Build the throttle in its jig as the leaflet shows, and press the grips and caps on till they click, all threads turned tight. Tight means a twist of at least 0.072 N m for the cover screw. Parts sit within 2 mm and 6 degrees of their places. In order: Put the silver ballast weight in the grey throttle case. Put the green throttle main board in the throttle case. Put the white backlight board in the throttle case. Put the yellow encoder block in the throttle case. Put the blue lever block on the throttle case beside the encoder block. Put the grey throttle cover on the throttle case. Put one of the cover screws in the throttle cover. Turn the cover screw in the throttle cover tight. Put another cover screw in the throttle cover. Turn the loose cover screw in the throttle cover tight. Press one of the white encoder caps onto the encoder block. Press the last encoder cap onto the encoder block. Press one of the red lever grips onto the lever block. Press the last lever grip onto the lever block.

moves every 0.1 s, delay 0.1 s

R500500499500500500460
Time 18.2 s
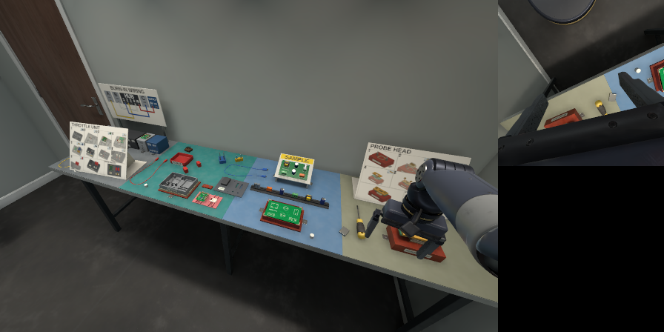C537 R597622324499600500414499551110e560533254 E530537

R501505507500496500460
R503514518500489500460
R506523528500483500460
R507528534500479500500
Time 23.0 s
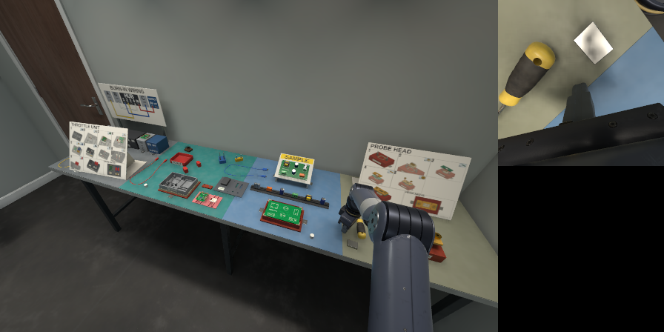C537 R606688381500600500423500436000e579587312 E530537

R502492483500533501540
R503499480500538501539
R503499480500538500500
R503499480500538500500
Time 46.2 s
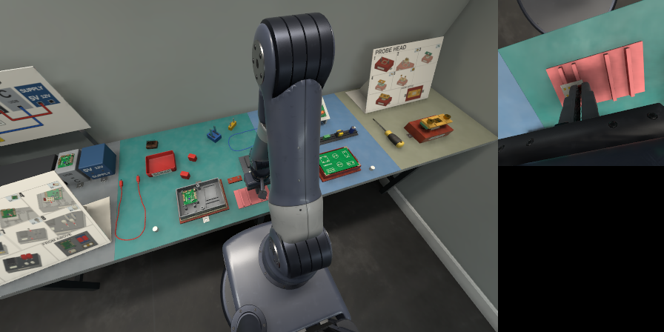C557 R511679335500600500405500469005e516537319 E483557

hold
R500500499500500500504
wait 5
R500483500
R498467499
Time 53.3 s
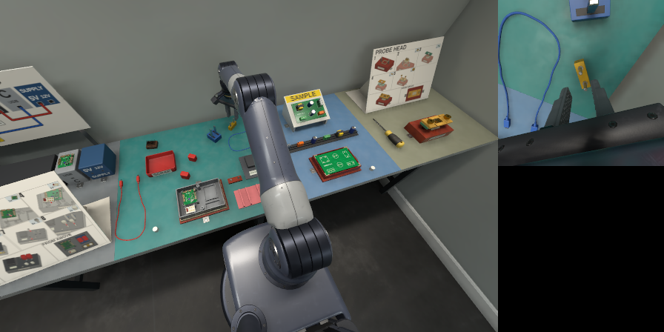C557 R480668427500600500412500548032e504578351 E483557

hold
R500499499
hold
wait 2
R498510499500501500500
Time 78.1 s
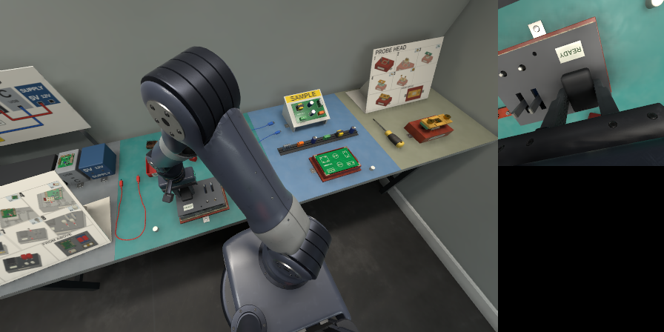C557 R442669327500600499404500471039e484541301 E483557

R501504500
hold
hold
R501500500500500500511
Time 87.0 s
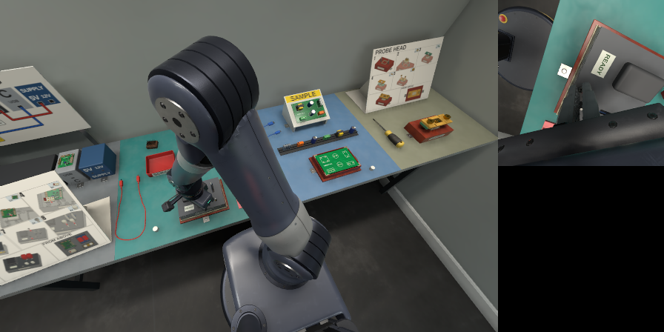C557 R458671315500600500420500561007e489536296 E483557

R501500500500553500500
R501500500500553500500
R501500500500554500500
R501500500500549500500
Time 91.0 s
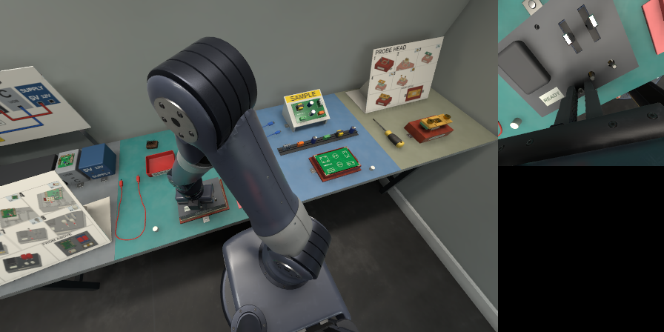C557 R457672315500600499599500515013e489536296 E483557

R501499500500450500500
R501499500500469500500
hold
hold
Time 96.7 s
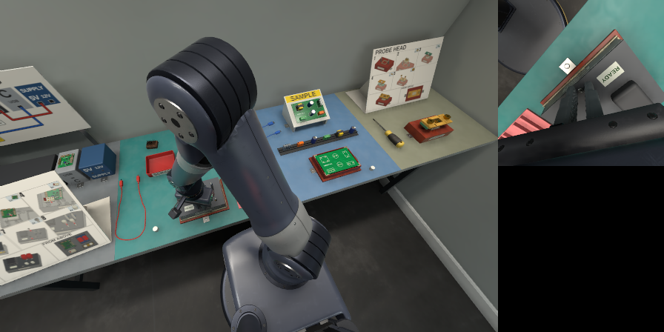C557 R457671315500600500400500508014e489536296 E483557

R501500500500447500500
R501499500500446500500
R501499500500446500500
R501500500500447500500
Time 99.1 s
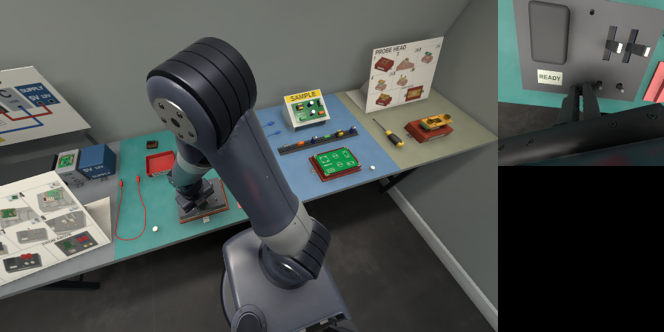C557 R458672315500600500574500567008e488536296 E483557

R500499500500504500500
R500499500500523500500
R500499500500543500500
R500499500500552501500
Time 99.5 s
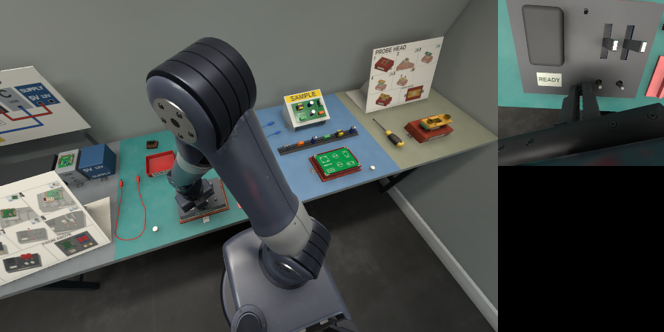C557 R458672315500600500583500555008e488536296 E483557

R501499500500554501500
R501499500500554500500
R501499500500554500500
R501499500500553500500
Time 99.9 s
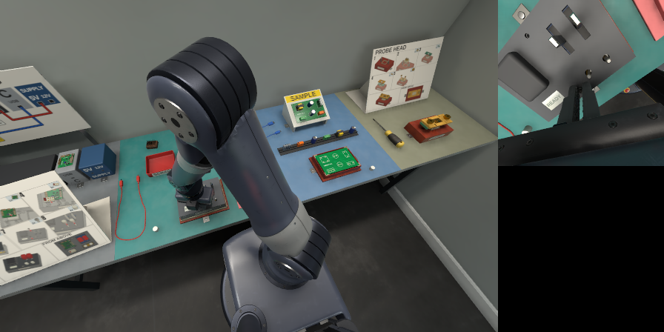C557 R458672315500600500597500478008e488536296 E483557

R501499500500553500500
R501499500500554500500
R501499500500554500500
R501499500500554501500
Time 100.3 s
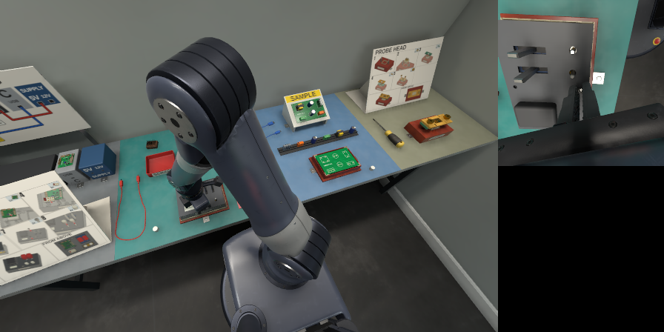C557 R458672315500600500551500414008e488536296 E483557

R501499500500553501500
R501499500500553500500
R501499500500553500500
R501499499500554500500
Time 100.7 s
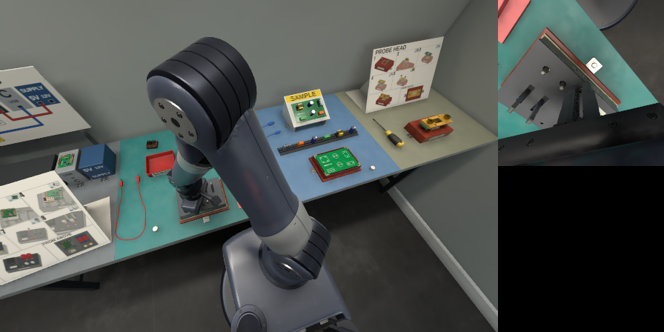C557 R458672315500600500473500404008e488536296 E483557

R501499499500553500500
R501499500499554501500
R501499500500554501500
R501499500500553500500
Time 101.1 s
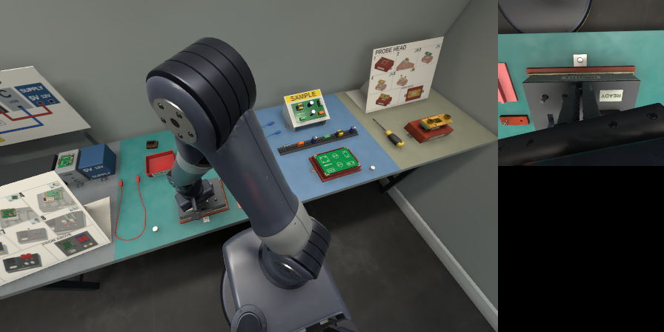C557 R458672315500600500411500454008e488536296 E483557

R501499499500553500500
R501499499500554500500
R501499499500553500500
R500499499500553500500
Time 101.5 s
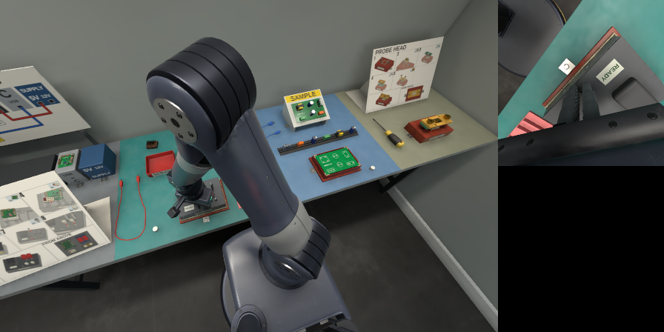C557 R458672315500600500406500534008e488536296 E483557

R500499499500553501500
R500499500500553501500
R500499500500554501500
R500499500500553500500
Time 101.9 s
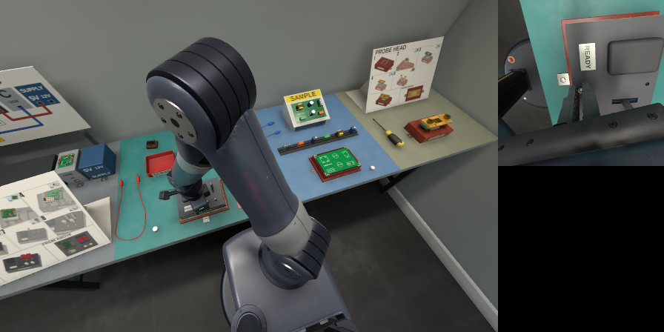C557 R458672315500600500460500591008e488536296 E483557

R500499500500549500500
R500499500500531501500
R500499500500511501500
hold
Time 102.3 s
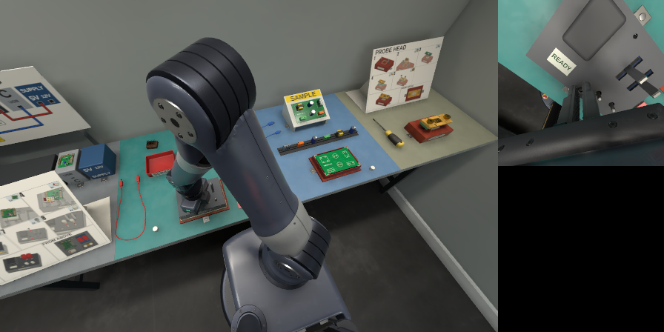C557 R458672315500600500525500597008e488536296 E483557

hold
R500499500500500500510
R500499500500500500506
hold
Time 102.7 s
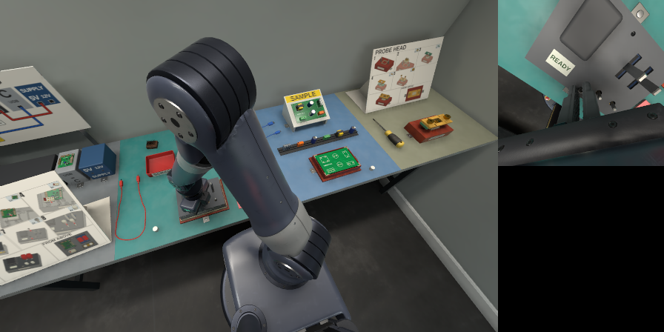C557 R457672315500600500527500596012e488536296 E483557

hold
R502499500500487500500
R502499500500466500500
R501499500500451500500
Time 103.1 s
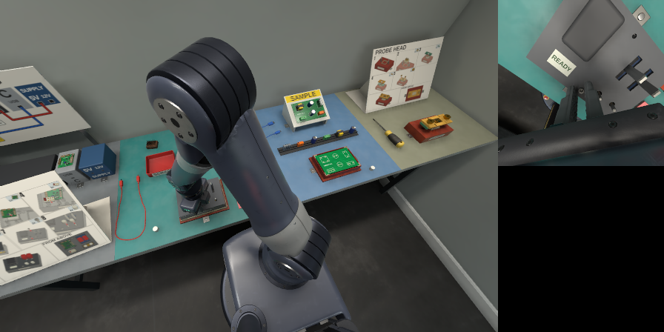C557 R457672315500600500519500598014e488536296 E483557

R501500500500447500500
R501500500500447500500
R501499499500446500500
R501499499500446500500
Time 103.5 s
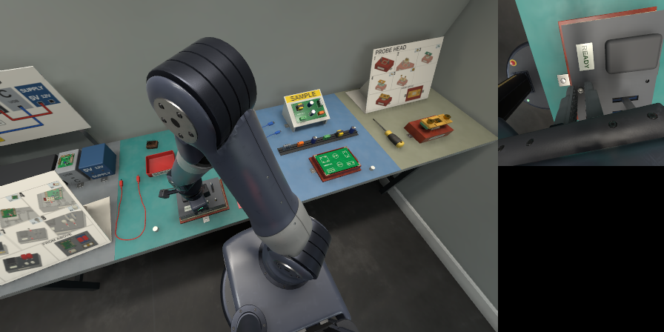C557 R458672315500600500446500584014e488536296 E483557

R501500500500447500500
R501500500500447500500
R501499500499447500500
R501499500500447500500
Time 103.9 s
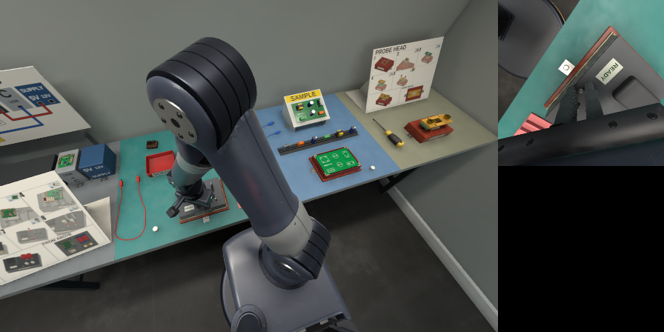C557 R458672315500600500402500518014e489536296 E483557

R501500500500446500500
R501500500500446500500
R500499500500446500500
R501499500500447500500
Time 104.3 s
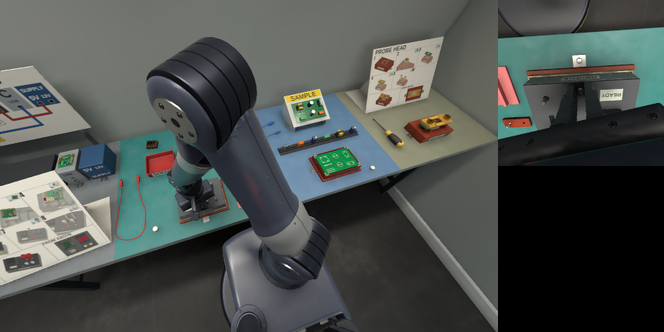C557 R458672315500600500420500440014e489536296 E483557

R501499500500447500500
R501500500500447500500
R501500500500446500500
R501500500500447500500
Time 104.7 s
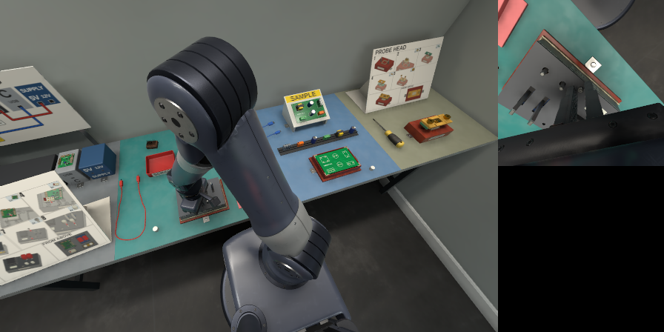C557 R457672315500600500489500401014e489536296 E483557

R501499500500447500500
R501499500500446500500
R501499500500447500500
R501500500500447500500
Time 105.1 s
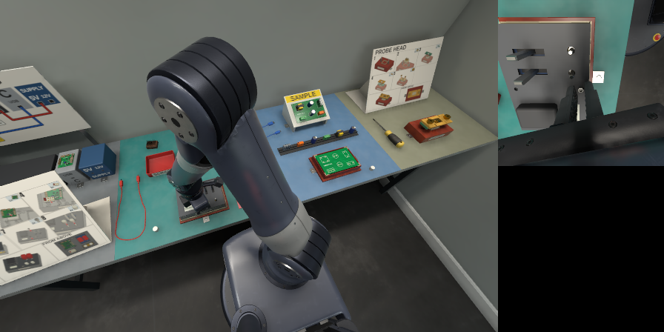C557 R457672315500600500565500424014e489536296 E483557

R501500500500446500500
R501500500500447501500
R501499500500448501500
R501499500500446500500
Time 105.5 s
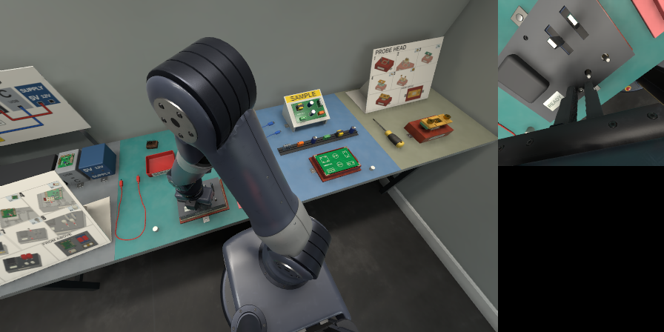C557 R457672315500600499600500494014e489536296 E483557

R501500500500447500500
R501500500500459500500
R501500500500481500500
hold
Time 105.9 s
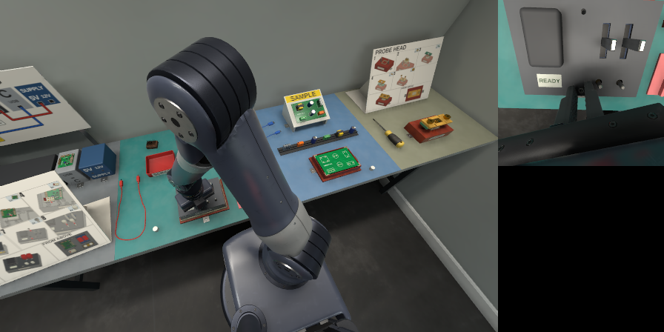C557 R458672315500600499578500563014e488536296 E483557

hold
R501499500500500501486
hold
hold
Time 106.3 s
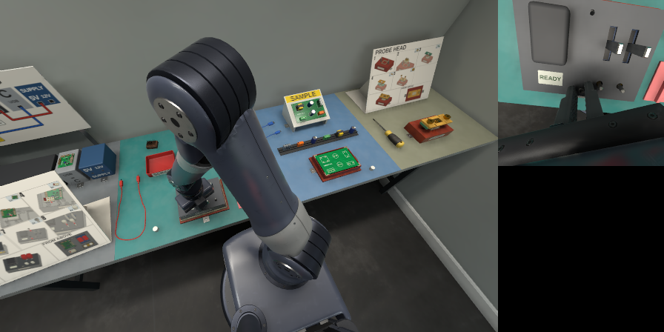C557 R457672315500600499575501567012e489536296 E483557

hold
R501499500500512500500
R501499500500534500500
R501499500500549500500
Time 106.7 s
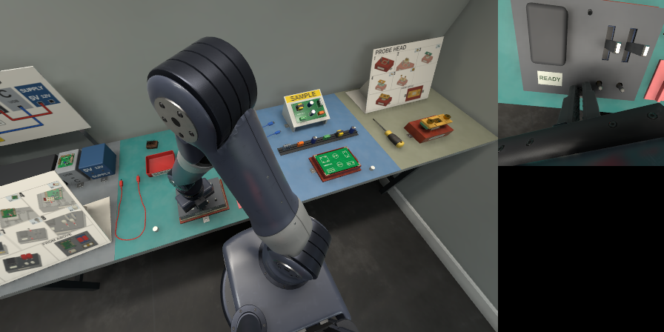C557 R458672315499600499579501561008e489536296 E483557

R501499500500552500500
R501499500500554500500
R501499499500554500500
R501499499500553500500
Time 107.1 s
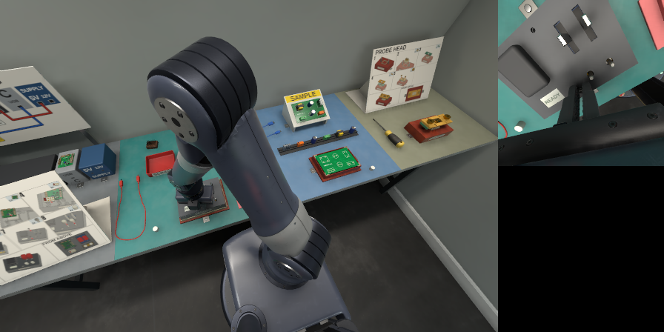C557 R458672315499600500599501488008e489536296 E483557

R501499500500553500500
R500499500499554500500
R500499500499554500500
R500499500500553500500
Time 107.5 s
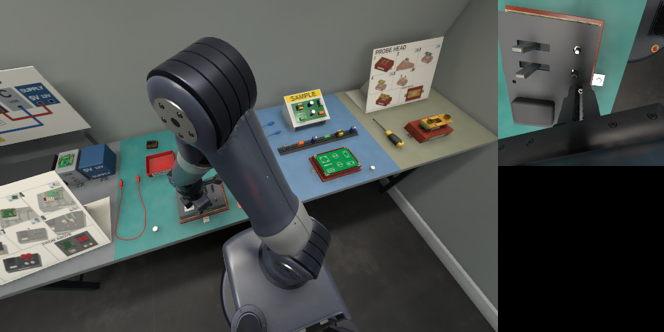C557 R458672315500600500559500419008e488536296 E483557

R500499500500553500500
R500499500500553501500
R500499500500553501500
R500499500500553500500
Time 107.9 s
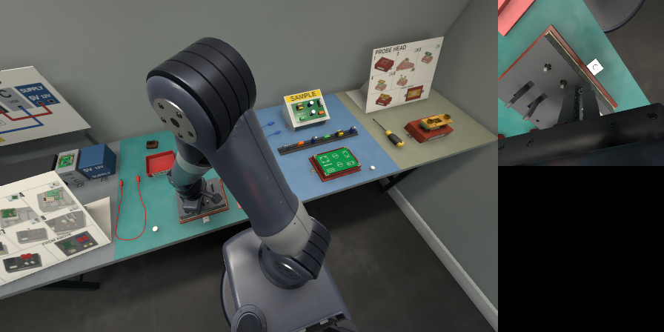C557 R458672315500600500482500402008e488536296 E483557

R500499500500553500500
R501499500500553501500
R501499500500554501500
R501499500500553500500
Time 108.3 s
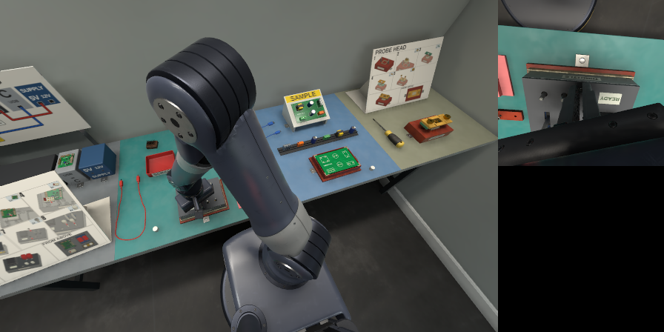C557 R458672315500600500416500445008e488536296 E483557

R501499500500554500500
R501499500500554500500
R501499500500553500500
R501499500500554500500
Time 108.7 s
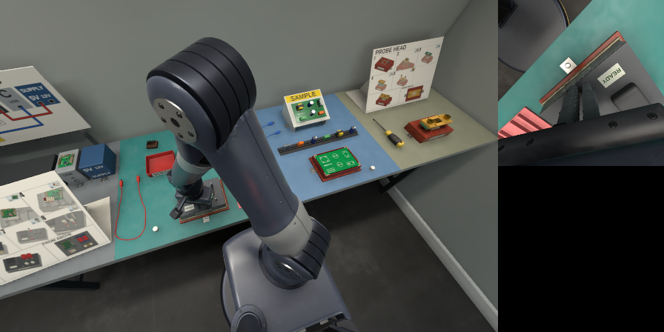C557 R458672315500600500403500523008e488536296 E483557

R501499500500553500500
R501499500500554500500
R501499500500554500500
R501499500500554500500
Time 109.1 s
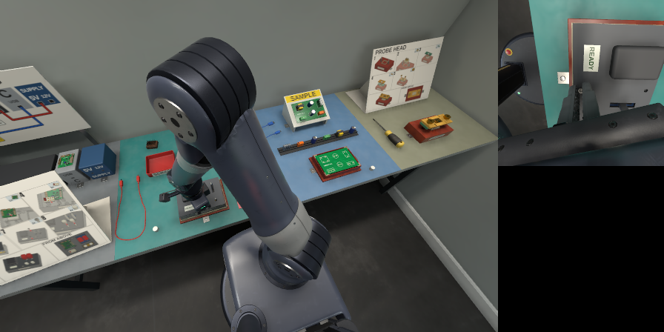C557 R458672315500600500450500587008e488536297 E483557

R501499500500554500500
R501499499500542500500
R501499499500519500500
hold
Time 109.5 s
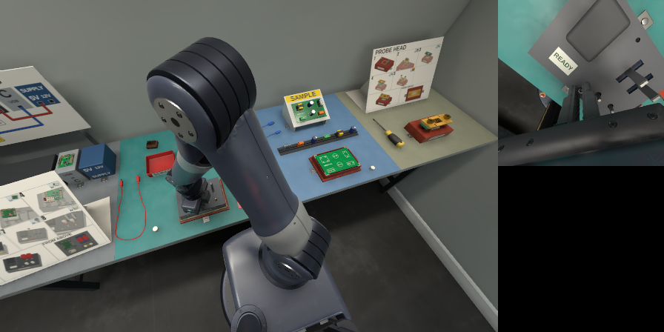C557 R457672315500600500523500597008e488536296 E483557

hold
R501499500500500500510
R501499500500500500506
hold
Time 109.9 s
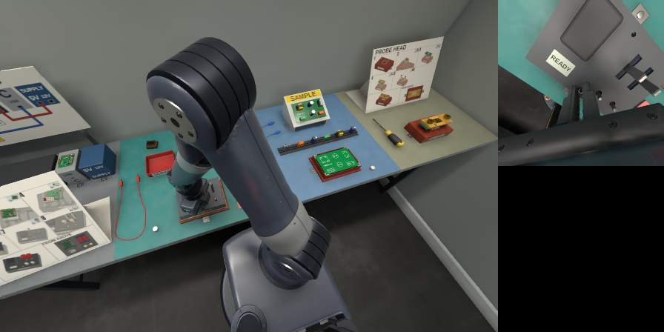C557 R458672315500600500526500596009e488536296 E483557

hold
R501499500500496500500
R501499500500478500500
R501499500500458500500
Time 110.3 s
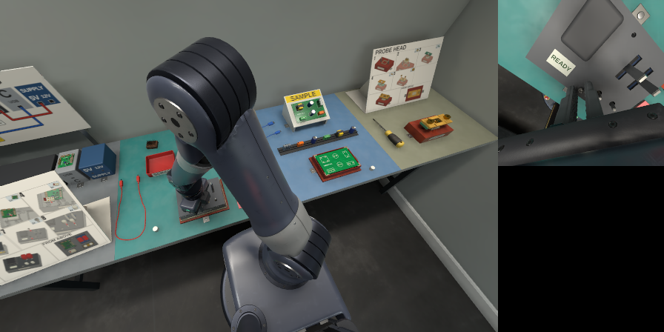C557 R458672315500600500524500597014e488536296 E483557

R501499500500448501500
R501499500500446501500
R501500500500446500500
R501500500500447500500
